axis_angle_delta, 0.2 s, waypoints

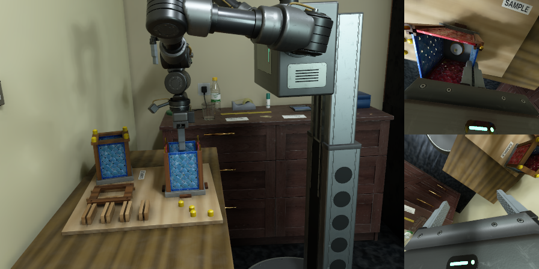R 467 -203 396, 0 0 -100, 71 71 0, 110. L 427 112 140, 0 0 -100, 1 -100 0, 2. Base. Camera 414 1244 488, -5 -96 -27, -100 6 -5

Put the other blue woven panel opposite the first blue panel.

right position: 0.0 0.0 0.0
left position: 0.0 0.0 -0.1; rotation: 0.43 -0.74 -0.52 0.4; gripper: 0.0
base: 0.0 0.0 0.0
